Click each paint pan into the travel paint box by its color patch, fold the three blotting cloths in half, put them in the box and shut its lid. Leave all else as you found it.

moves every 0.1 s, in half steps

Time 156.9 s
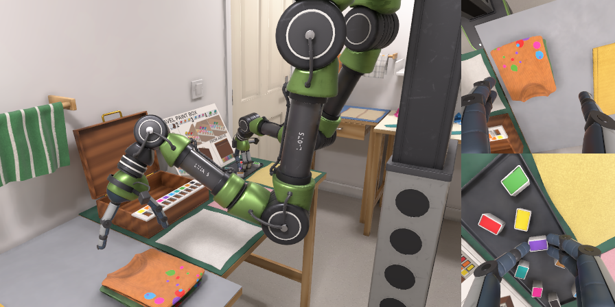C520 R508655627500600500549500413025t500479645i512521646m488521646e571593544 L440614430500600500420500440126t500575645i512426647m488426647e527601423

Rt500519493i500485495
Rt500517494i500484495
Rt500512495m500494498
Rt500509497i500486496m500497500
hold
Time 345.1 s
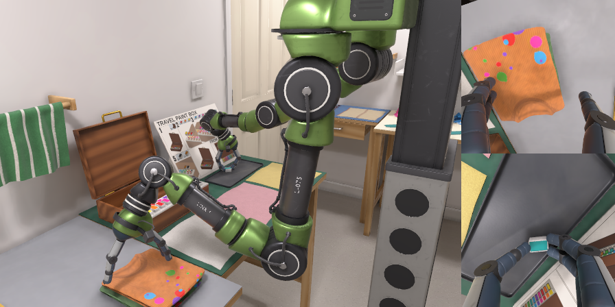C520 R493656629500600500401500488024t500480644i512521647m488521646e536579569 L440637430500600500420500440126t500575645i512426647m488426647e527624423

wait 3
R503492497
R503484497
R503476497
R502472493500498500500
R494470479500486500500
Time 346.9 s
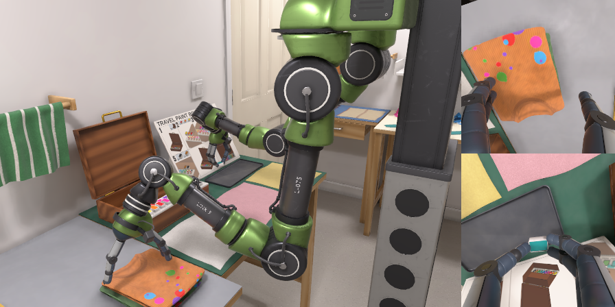C520 R483641607500600500425500433024t500480644i512521647m488521646e541599549 L440637430500600500420500440126t500575645i512426647m488426647e527624423

R475476441500452500500
R477478442500452500500
R477478442500452500500
R477480442500452500500
R475482441500452500500
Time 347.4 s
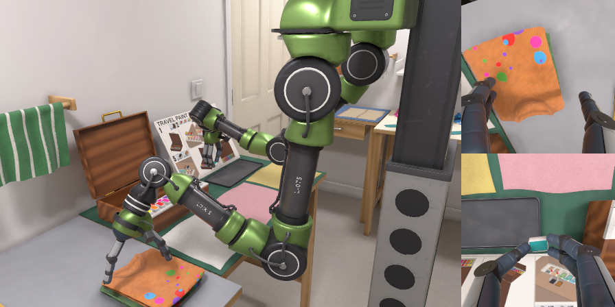C520 R478636597500600501449500414024t500480644i512521647m488521646e543604541 L440637430500600500420500440126t500575645i512426647m488426647e527624423

R475484441500452500500
R477486442500452500500
R477488442500452500500
R477492442499452501500
R477494442499452501500
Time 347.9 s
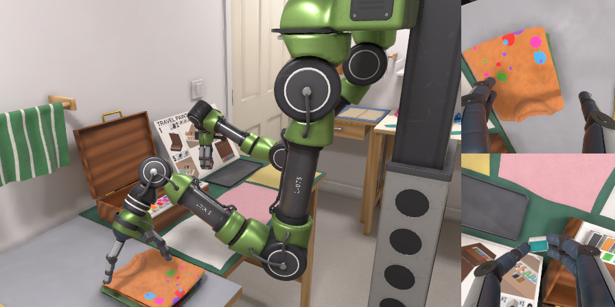C520 R472634584500600501485501401024t500480644i512521647m488521646e545607534 L440637430500600500420500440126t500575645i512426647m488426647e527624423

R475494441499452501500
R475496441500452500500
R475498441500452500500
R477498442500452500500
R477498442500452500500
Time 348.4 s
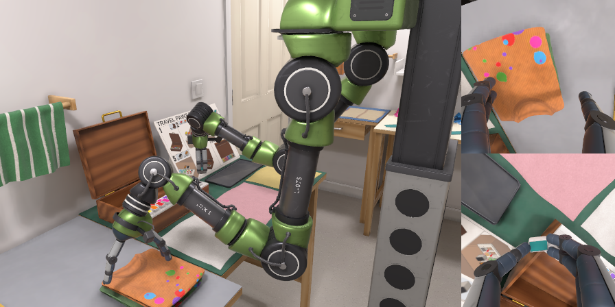C520 R466633572500600500520500402024t500480644i512521647m488521646e546609529 L440637430500600500420500440126t500575645i512426647m488426647e527624423

R477500442500452500500
R477500442499452501500
R477500442499452501500
R477500442499452501500t500513496i500486495
R477500442500452503500
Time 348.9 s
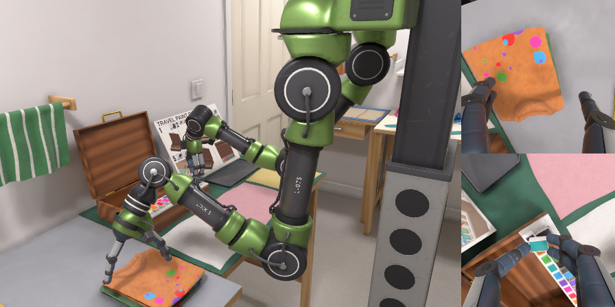C520 R461633560500600500552500414024t500480645i512521647m488521646e548611525 L440637430500600500420500440126t500575645i512426647m488426647e527624423

R477500442500452500500
R477502442500452500500
R474502442500454500500
R472502434499460501500
R470502429499468501500
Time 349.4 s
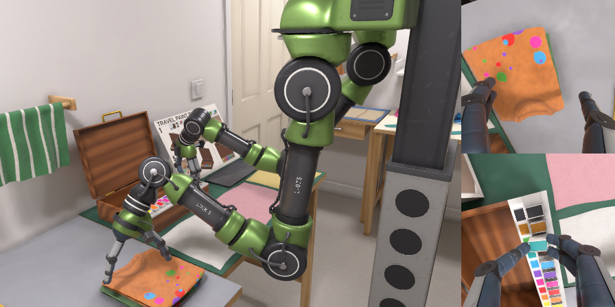C520 R455634548500600500577500436024t500479645i512521646m488520646e548611522 L440637430500600500420500440126t500575645i512426647m488426647e527624423

R478508444499478501500
R487518468
R498522489
R501520499
R504512502
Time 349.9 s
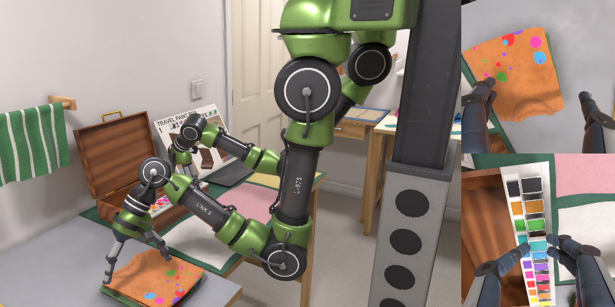C520 R452637540500600500583500444024t500479645i512521646m488520646e547611520 L440637429500600500420500440126t500575645i512426647m488426647e527624423

hold
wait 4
R501498501
hold
R500498503
hold
